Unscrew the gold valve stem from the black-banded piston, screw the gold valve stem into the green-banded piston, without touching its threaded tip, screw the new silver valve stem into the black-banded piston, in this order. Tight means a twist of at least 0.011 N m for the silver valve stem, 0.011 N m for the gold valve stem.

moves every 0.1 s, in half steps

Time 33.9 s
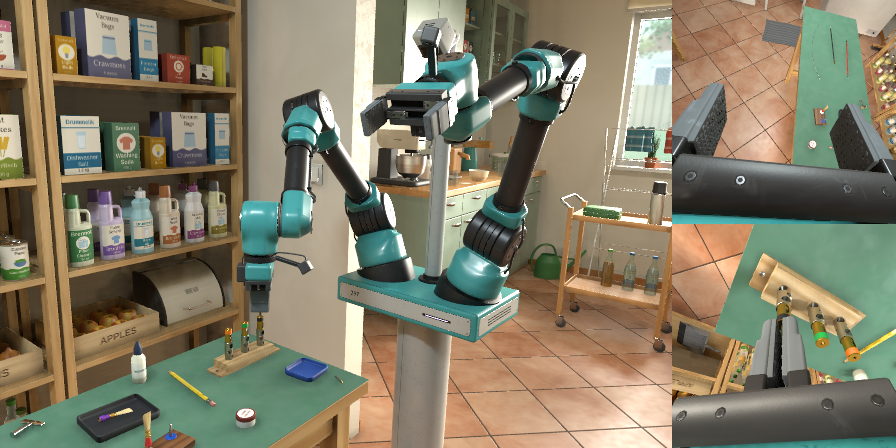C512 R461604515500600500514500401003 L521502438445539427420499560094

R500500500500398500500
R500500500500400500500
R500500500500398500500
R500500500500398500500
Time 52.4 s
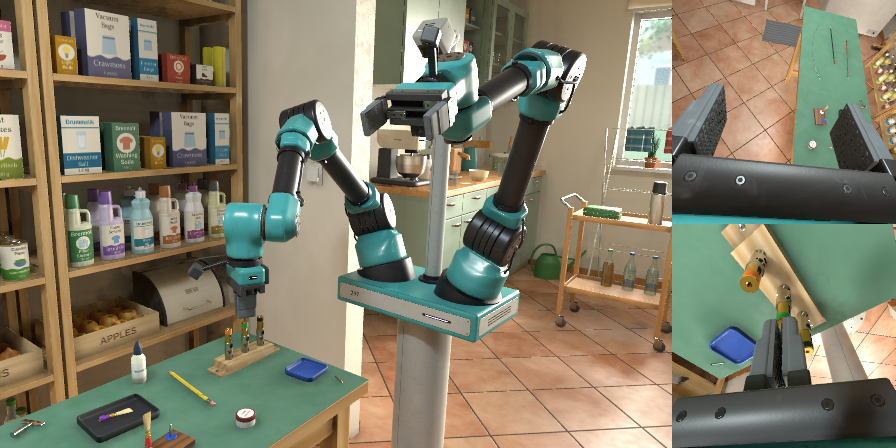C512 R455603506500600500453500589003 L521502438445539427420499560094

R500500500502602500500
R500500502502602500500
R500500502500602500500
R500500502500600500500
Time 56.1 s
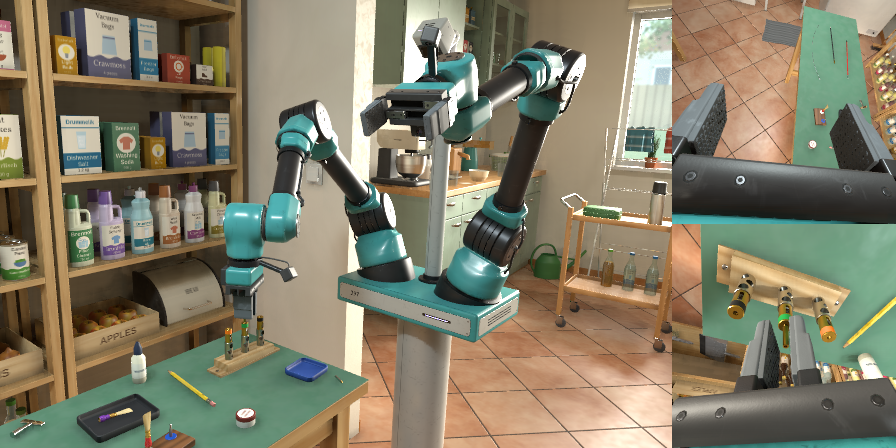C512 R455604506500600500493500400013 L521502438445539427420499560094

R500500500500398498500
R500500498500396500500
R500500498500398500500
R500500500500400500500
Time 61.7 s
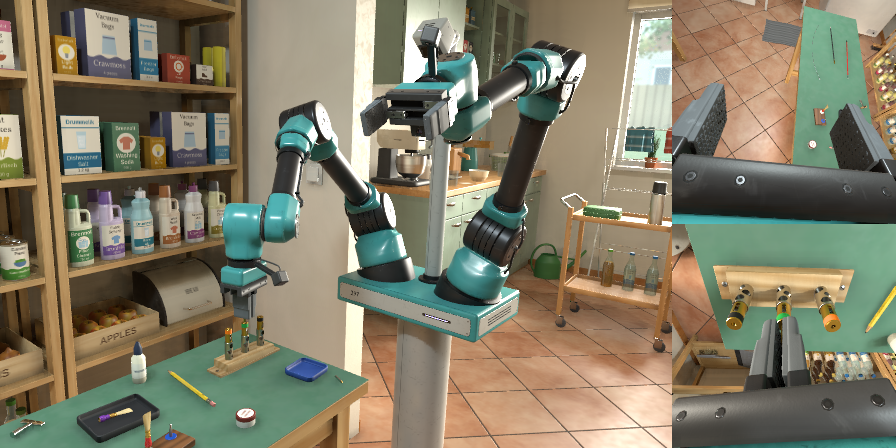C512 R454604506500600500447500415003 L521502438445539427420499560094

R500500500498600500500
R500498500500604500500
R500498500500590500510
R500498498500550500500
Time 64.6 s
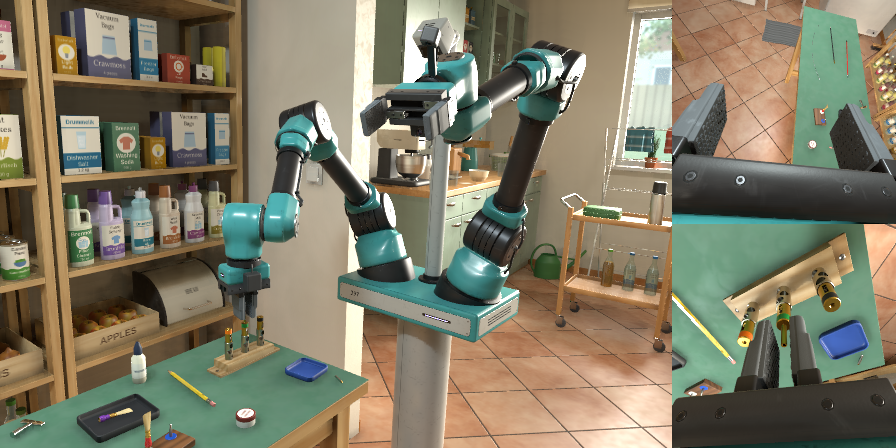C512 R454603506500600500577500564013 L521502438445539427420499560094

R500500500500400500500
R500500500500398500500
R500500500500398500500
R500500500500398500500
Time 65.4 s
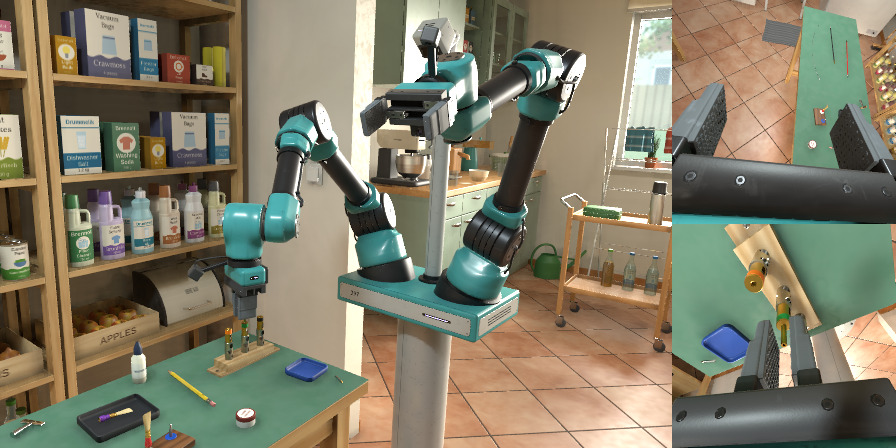C512 R454604506500600500438500579013 L521502438445539427420499560094

R500500500500398500500
R500500500500426500500
R500500500500466500500
hold
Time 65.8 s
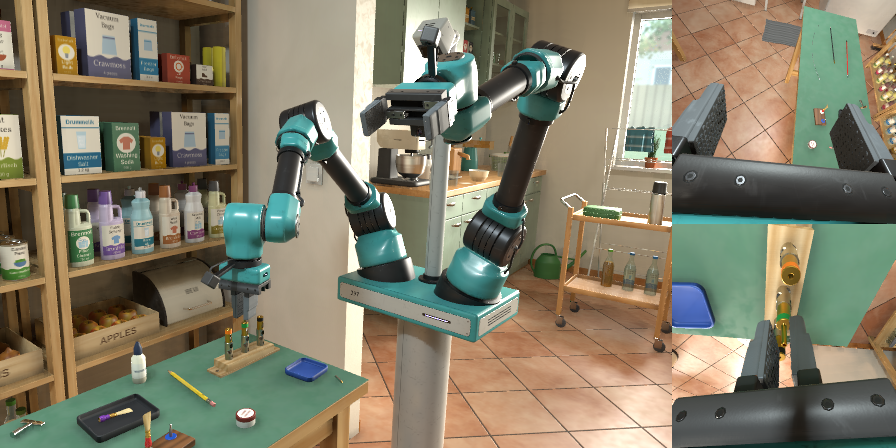C512 R455604506499600500406499535013 L521502438445539427420499560094

R500500500500500500486
hold
hold
hold
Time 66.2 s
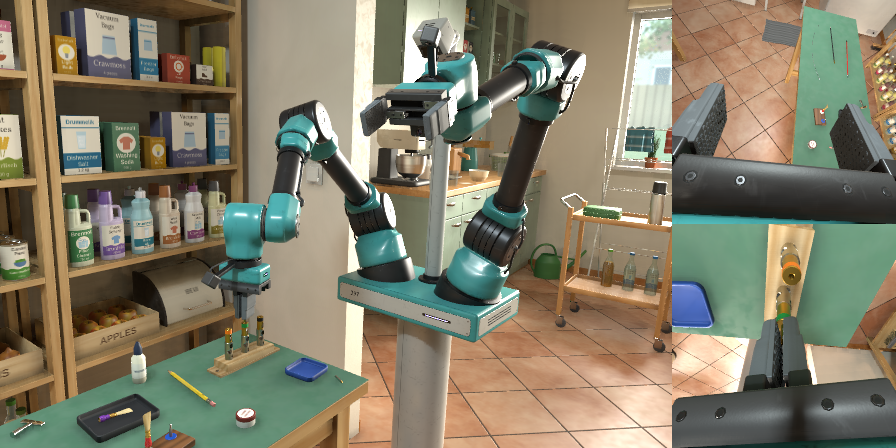C512 R455603506499600500406499535004 L521502438445539427420499560094

hold
R500500500500528500500
R500500500500570500500
R500500500500594500500
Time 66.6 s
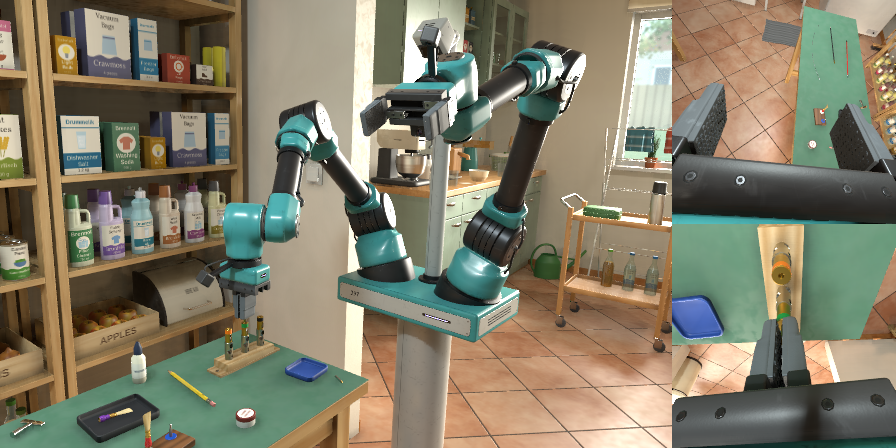C512 R455603506500600500419500558003 L521502438445539427420499560094

R500500500500598500500
R500500500500602500500
R500500500500600500500
R500500500500602500500
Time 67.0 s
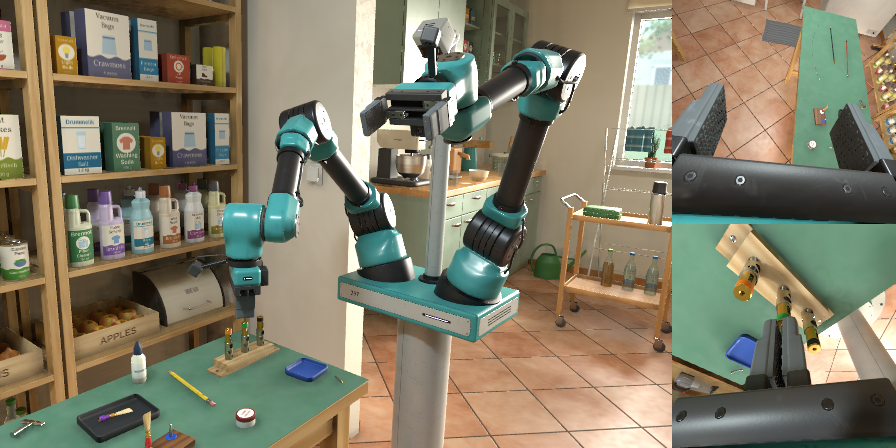C512 R455604506500600500481500598003 L521502438445539427420499560094

R500500500500604500500
R500500500500602500500
R500500500500600500500
R500500500500602500500
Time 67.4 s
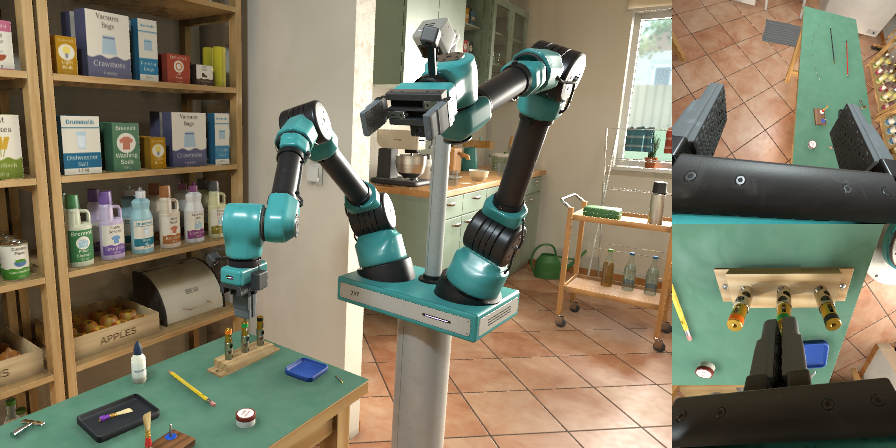C512 R455604506500600500556500583003 L521502438445539427420499560094

R500500500500602500500
R500500500500600500500
R500500500500600500500
R500500500500602500500
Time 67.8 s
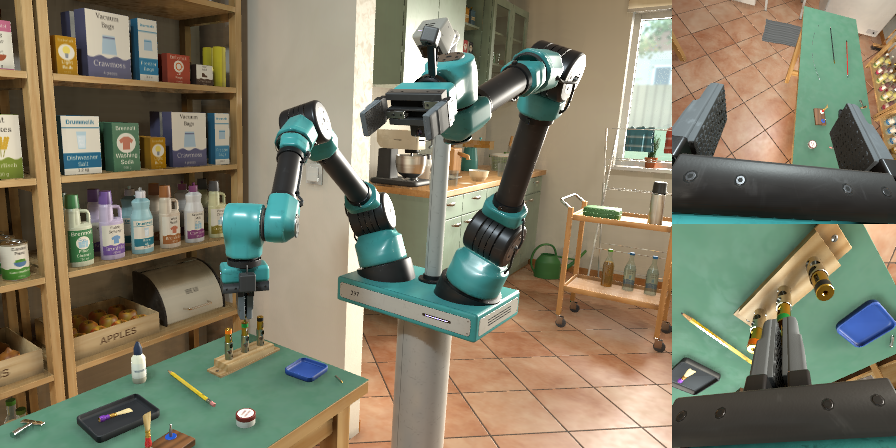C512 R454604506500600500598500521003 L521502438445539427420499560094

R500500500500602500500
R500500500500602500500
R500500500500602500500
R500500500500600500500
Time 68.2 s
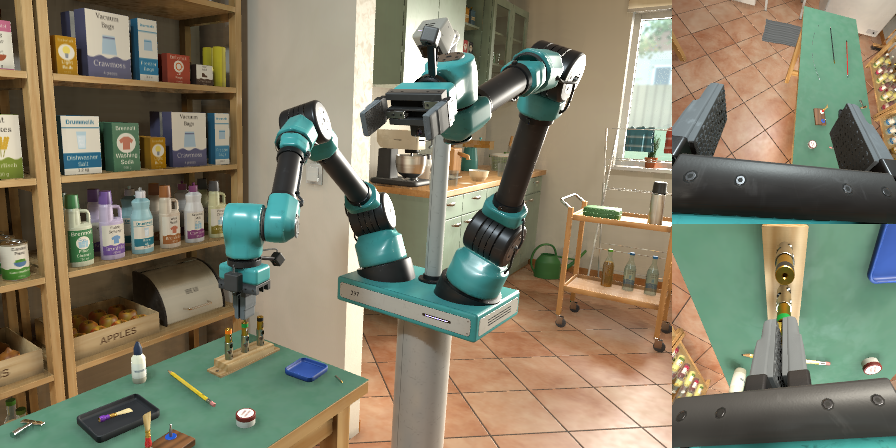C512 R454604506500600500589500455003 L521502438445539427420499560094

R500500500500602500500
R500500500500600500500
R500500500500604500500
R500500500500602500500
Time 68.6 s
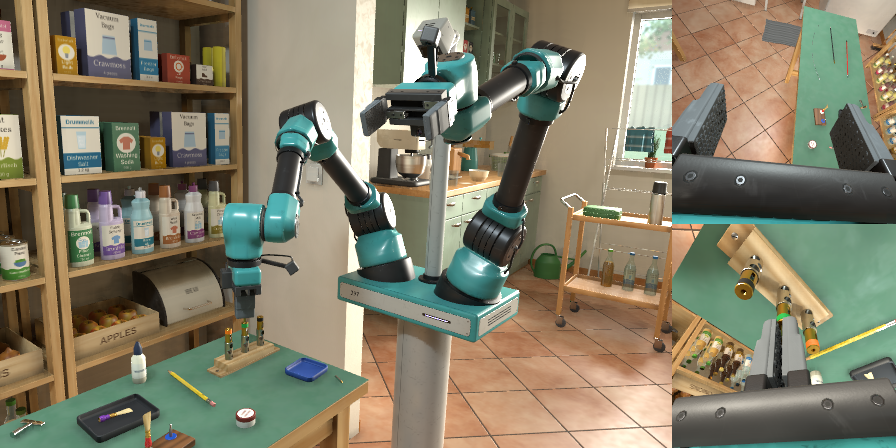C512 R454604506500600500523500403003 L521502438445539427420499560094

R500500500500602500500
R500500500500602500500
R500500500500602500500
R500500500500602500500
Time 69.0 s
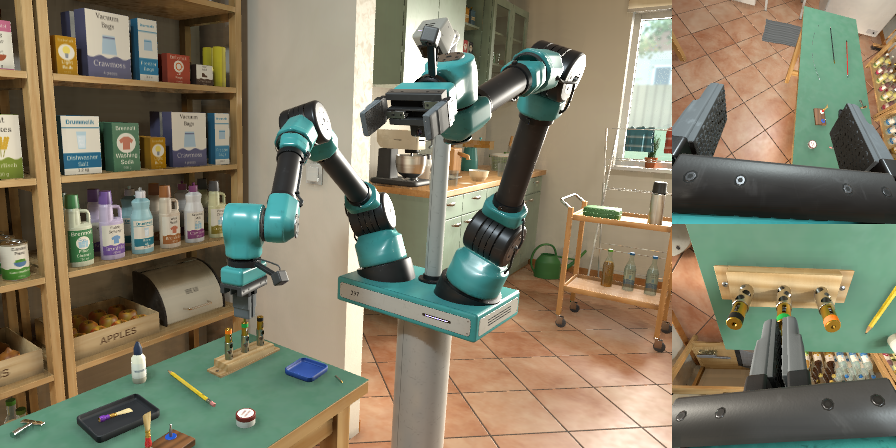C512 R454604506500600500448500415003 L521502438445539427420499560094

R500500500500600500500
R500500500500602502500
R500500500500588502511
R500500500500550500500
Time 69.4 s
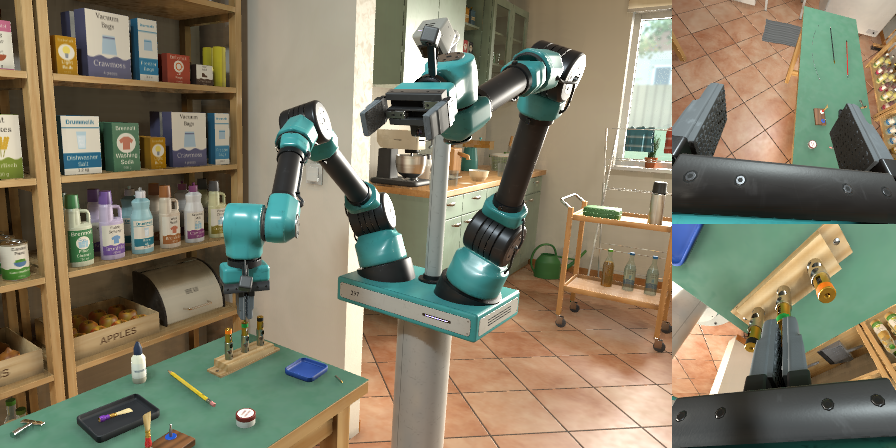C512 R454604506500600500404500471007 L521502438445539427420499560094

R500500500500516500500
hold
hold
hold
R500500500500458500500
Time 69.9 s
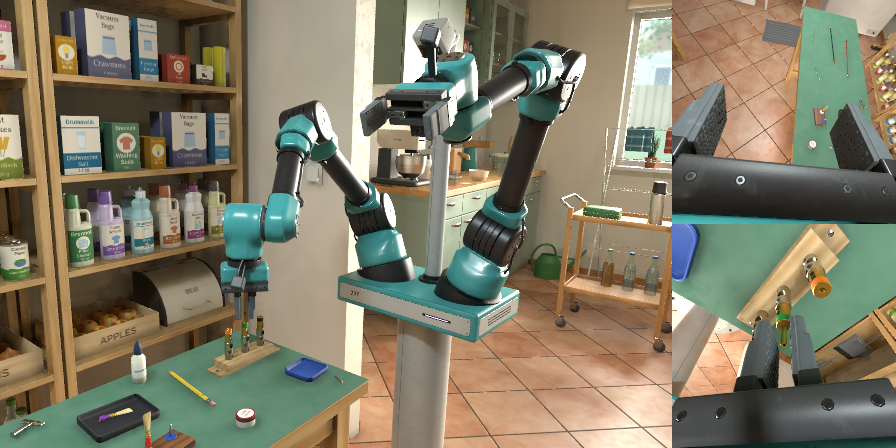C512 R454604506500600500402500478014 L521502438445539427420499560094

R500500500500414500500
R500500500500398500500
R500500500500398498500
R500500500500396498500
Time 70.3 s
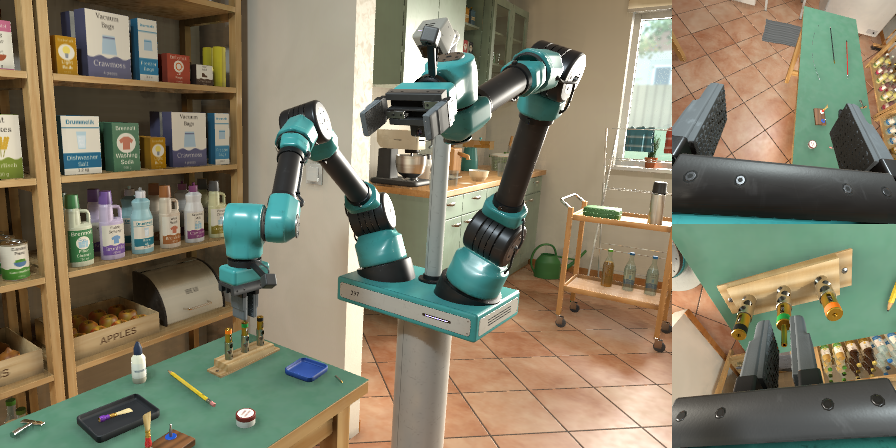C512 R454604506500600500439500420014 L521502438445539427420499560094

R500500500500398500500
R500500500500400500500
R500500500500398500500
R500500500500400500500
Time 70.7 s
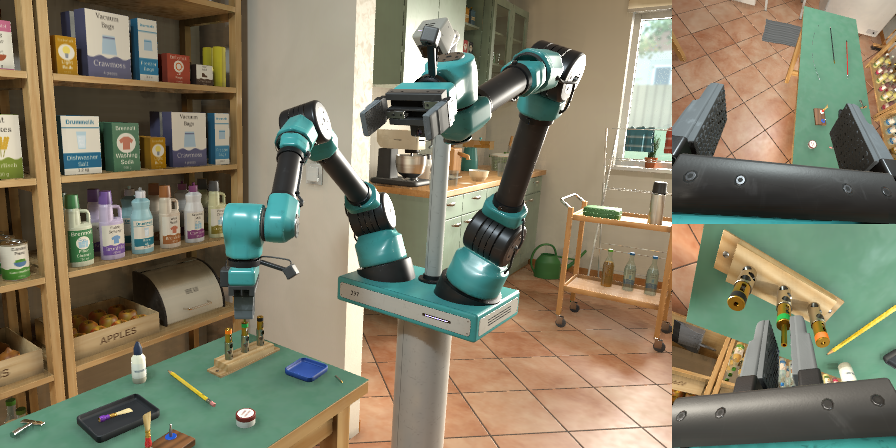C512 R454604506500600500513500401014 L521502438445539427420499560094

R500500500500398500500
R500500500500396500500
R500500500500400500500
R500500500500398500500
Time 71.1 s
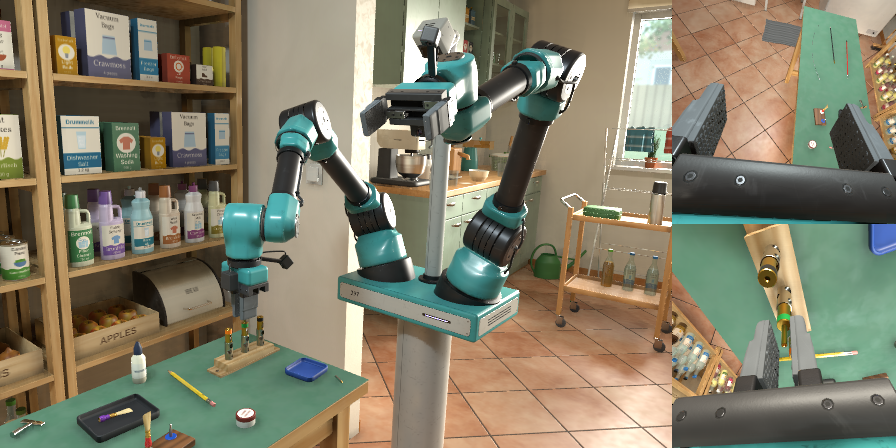C512 R454604506500600500578500438014 L521502438445539427420499560094

R500500500500398500500
R500500500500400500500
R500500500502398500500
R500500500502398500500
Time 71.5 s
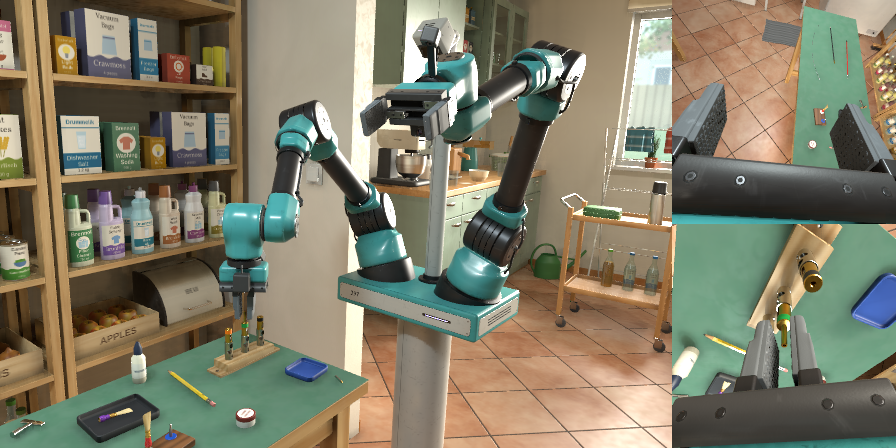C512 R454604506500600500599500511014 L521502438445539427420499560094

R500500500500398500500
R500500500500398500500
R500500500500400500500
R500500500500398500500
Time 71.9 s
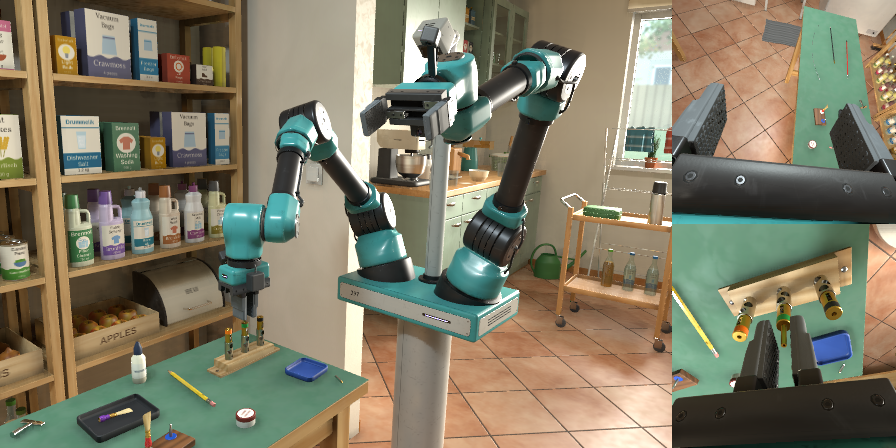C512 R454604506500600500564500577014 L521502438445539427420499560094

R500500500500398500500
R500500500500398500500
R500500500500398500500
R500500500500400500500
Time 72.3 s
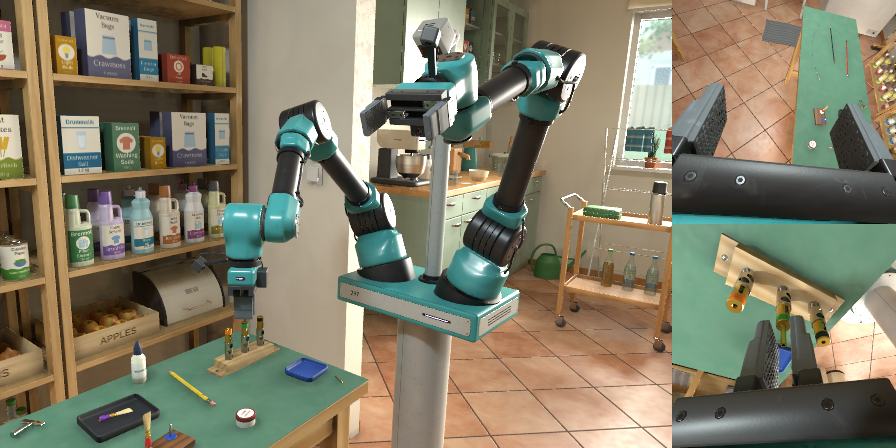C512 R454604506500600500491500600014 L521502438445539427420499560094

R500500500500398500500
R500500500500396500500
R500500500500398500500
R500500500500398500500
